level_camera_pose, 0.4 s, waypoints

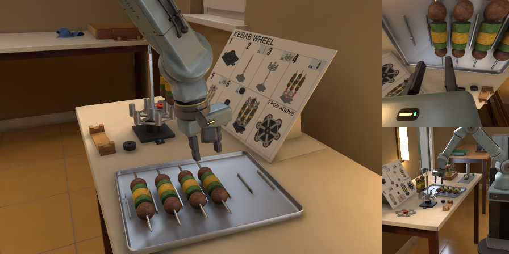R 20 306 531, 15 99 1, -87 14 -48, 41. Base. Camera 390, 1 42 91, 100 -1 0
R505576383515599501413514452041 B500500500

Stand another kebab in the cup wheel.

R508579377501600500405500467041
